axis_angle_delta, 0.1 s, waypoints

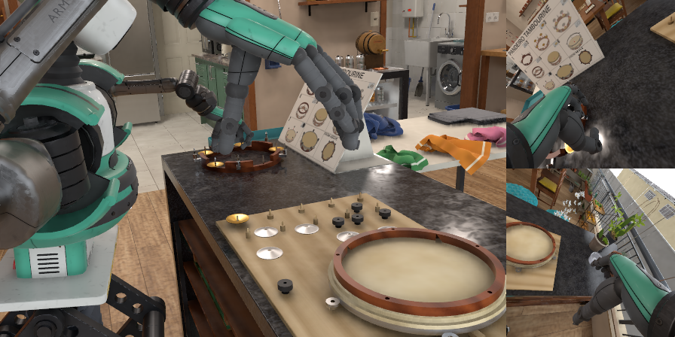R 302 -394 328, 5 -2 -100, 96 -29 5, 96, tips 15 -12 123, 21 106 124, 4 106 125, -13 107 122, -28 104 102. L 357 440 86, 1 0 -100, -95 -31 0, 31, tips 16 -15 108, 16 -79 109, 6 -44 74, -10 -40 66, -21 -39 60. Base. Camera 193 -840 444, 16 94 -30, 98 -19 -6

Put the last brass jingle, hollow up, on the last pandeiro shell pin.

right position: 0.0 0.0 0.0
left position: 2.2 -5.4 0.1; rotation: -0.02 0.00 -1.00 13.4; thumb: 0.1 0.0 0.0; index: 0.0 0.0 0.0; middle: 0.0 0.0 -0.1; ring: 0.0 0.0 0.0; little: -0.1 -0.1 -0.1
base: 0.0 0.0 -0.1
